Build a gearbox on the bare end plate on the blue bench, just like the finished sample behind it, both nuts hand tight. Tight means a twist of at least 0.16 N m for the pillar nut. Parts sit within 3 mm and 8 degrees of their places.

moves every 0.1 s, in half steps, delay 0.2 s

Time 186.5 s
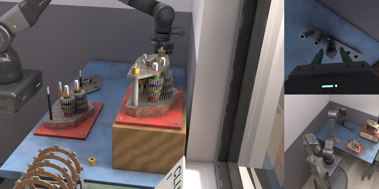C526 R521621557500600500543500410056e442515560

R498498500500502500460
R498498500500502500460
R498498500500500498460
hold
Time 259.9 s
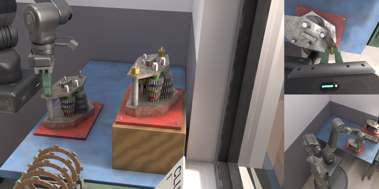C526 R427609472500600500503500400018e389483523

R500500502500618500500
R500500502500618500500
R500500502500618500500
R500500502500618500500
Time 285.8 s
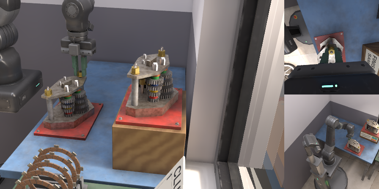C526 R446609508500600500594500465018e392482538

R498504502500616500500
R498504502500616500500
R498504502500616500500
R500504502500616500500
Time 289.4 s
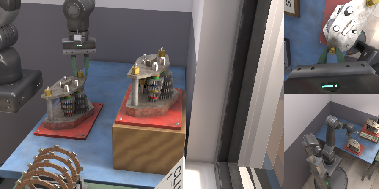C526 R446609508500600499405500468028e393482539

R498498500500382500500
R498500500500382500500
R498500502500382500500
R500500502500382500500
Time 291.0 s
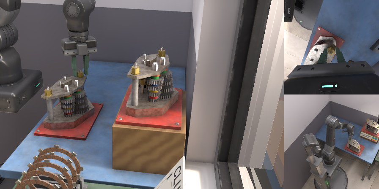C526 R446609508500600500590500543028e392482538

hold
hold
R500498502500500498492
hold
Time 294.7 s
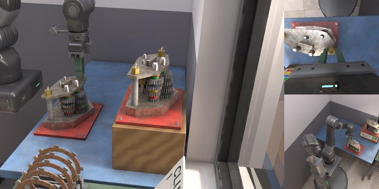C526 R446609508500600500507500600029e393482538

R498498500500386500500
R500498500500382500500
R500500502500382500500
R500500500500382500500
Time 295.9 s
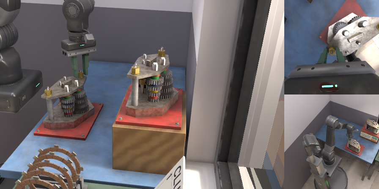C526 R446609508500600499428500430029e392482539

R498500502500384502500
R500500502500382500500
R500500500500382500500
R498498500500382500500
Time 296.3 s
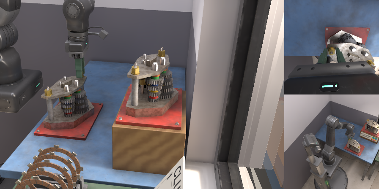C526 R446609508500600500507500400029e392482538

R498498500500382500500
R498498502500382500500
R500500502500382500500
R500500500500382500500
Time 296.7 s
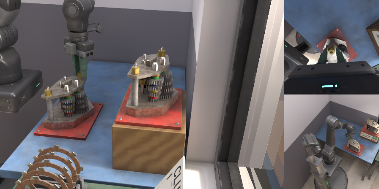C526 R446609508500600500581500441029e392482538

R500500500500382500500
R498500500500390500485
R498498500500432500500
R498498500500476500500
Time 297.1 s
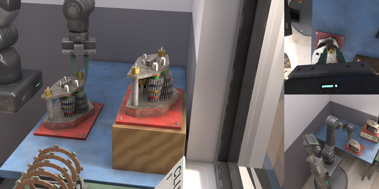C526 R446609508500600500597500524029e393482538

hold
hold
hold
R500500502500508500500
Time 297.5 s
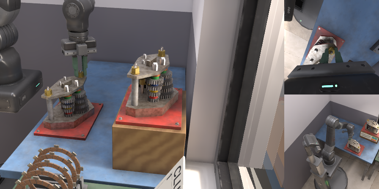C526 R446609508500600500590500543019e392482538

R500500502500548500500
R500500502500592500490
R500500502500614500500
R500500502500618498500
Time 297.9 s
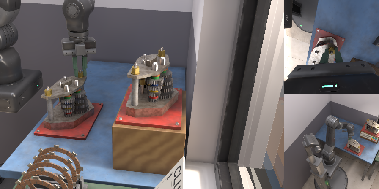C526 R446609508500600500598500521019e392482538

R500500502500618498500
R500500502500618500500
R500500502500620500500
R500500502500620500500
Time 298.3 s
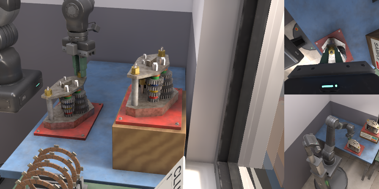C526 R446609508500600500579500439018e392482538

R500500500500618500500
R500500500500618500500
R502500500500618500500
R502500500500618500500
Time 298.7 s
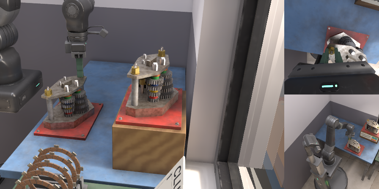C526 R446609508500600500504500400018e392482538

R502500500500618500500
R500500500500618500500
R500500500500618500500
R500500500500618500500
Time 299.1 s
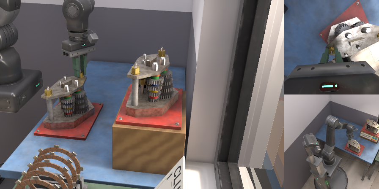C526 R446609508500600500426500433018e392482538

R500500500500618500500
R500500500500618500500
R500500500500618500500
R500500500500618500500
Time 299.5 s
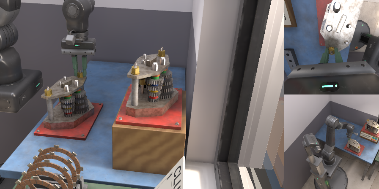C526 R446609508500600500401500514018e392482538

R500500500500618500500
R500500500500618500500
R498500500500618500500
R498500500500610500510
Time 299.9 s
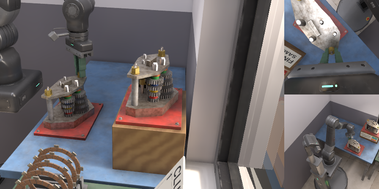C526 R446610508500600500447500585018e393482538

R498500500500568500500
R498500500500526500500
hold
hold
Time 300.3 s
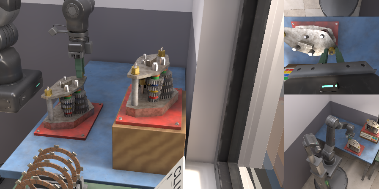C526 R446610508500600500507500600028e393482538

hold
R500500502500450500500
R500500502500402500500
R500498500500384500500
R498498500500382500500
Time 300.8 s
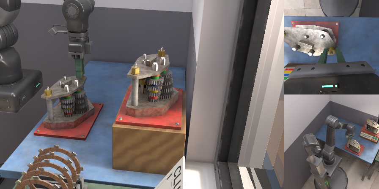C526 R446610508500600500494500600028e393482538

R498500500500382500500
R498500500500382500500
R500500500500382500500
R500498502500382500500
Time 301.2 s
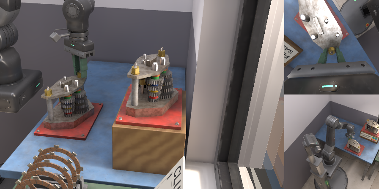C526 R446610508500600500420500560028e393482538

R500498502500382500500
R498498500500382500500
R498500500500384500500
R498500500500384500500
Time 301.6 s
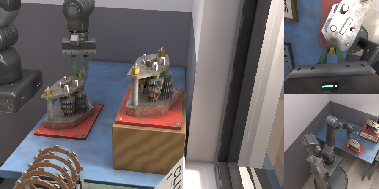C526 R446610508500600500403500477028e393482538

R498500502500382500500
R500500502500382500500
R500498500500382500500
R500498500500382500500
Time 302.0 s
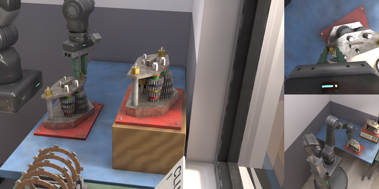C526 R446610508500600500454500411028e393482538

R498500500500382500500
R498500502500382500500
R498500500500382500500
R500498500500382500500
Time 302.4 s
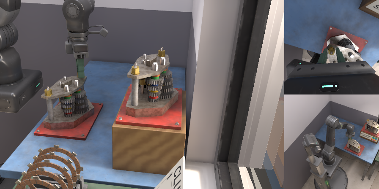C526 R446610508500600500539500408028e393482538

R500498500500384500500
R498500502500384498500
R498500502500382498500
R498498500500390500485
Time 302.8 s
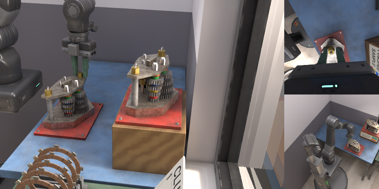C526 R446610508500600500596500470028e393482538

R500498500500430500500
R500500500500474500500
hold
R500500500500508500500
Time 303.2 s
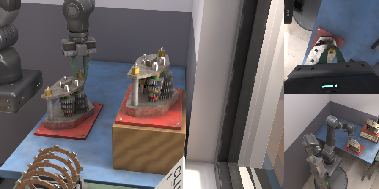C526 R446610508500600501591500542019e393482538

R500500500500550500500
R500500500498592500490
R500500500498614500500
R500500500500618500500
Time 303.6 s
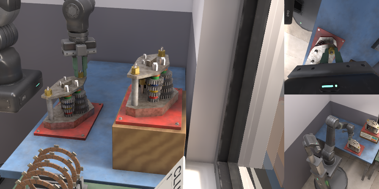C526 R446610508500600501595500530019e393482538

R500500500500618500500
R500500500500618500500
R500500500500618500500
R500500500500618500500
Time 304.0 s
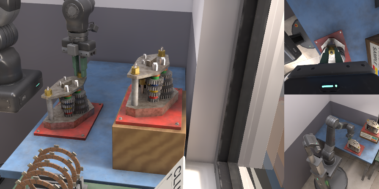C526 R446610508500600500585500447018e393482538

R500500500500616500500
R500500500500618500500
R500500500500618500500
R500500500500618500500
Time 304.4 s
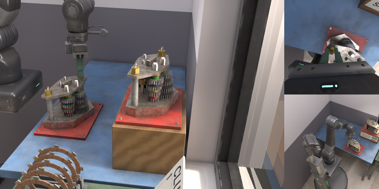C526 R446610508500600500515500401018e393482538

R500500500500618500500
R500500500500618500500
R500500500500618500500
R500500500500618500500
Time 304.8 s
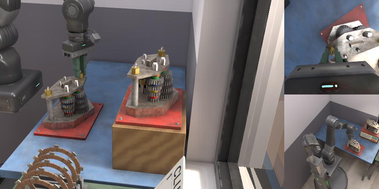C526 R446610508500600500433500425018e393482538

R500500500500618500500
R500500500500616500500
R500500500500616500500
R500500500500618500500
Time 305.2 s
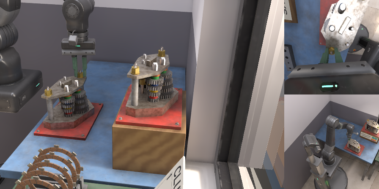C526 R446610508500600500400500503018e393482538

R500500500500618500500
R500500500500618500500
R500500500500618500500
R500500500500610500510
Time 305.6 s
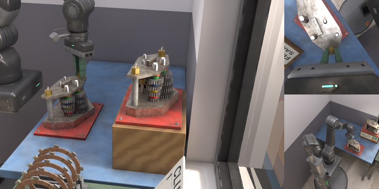C526 R446610508500600500438500578018e393482538

R500500500500570500500
R500500500500526500500
hold
hold
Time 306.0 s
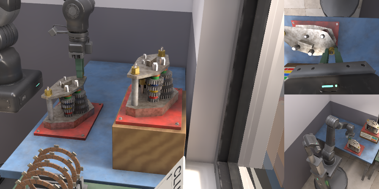C526 R446610508500600500506500600018e393482538

hold
R498500502500492500500
R498500502500452500500
R498498500500408500500
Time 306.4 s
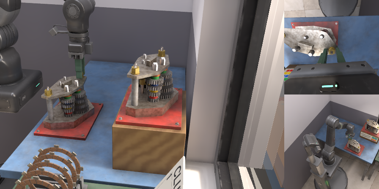C526 R446610508500600500507500600028e393482538

R498498500500386500500
R500500500500382500500
R500500502500382500500
R498500502500382500500
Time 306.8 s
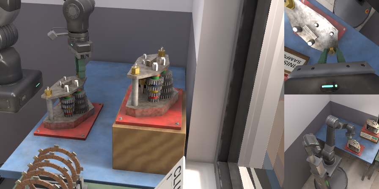C526 R446610508500600500444500583028e393482538

R498498500500382500500
R498498500500382500500
R500500500500382500500
R500500500500382500500
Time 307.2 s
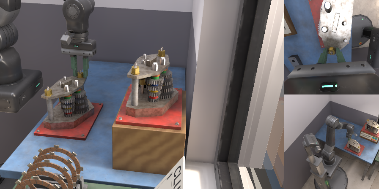C526 R446610508500600499401500510028e393482538

R500500500500384500500
R498498502500384500500
R498498502500382502500
R498498500500382502500
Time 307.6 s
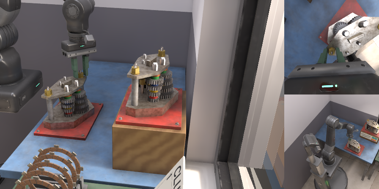C526 R446610508500600500428500431028e393482538

R500500500500382500500
R500500500500382500500
R498500502500382500500
R498500502500382500500
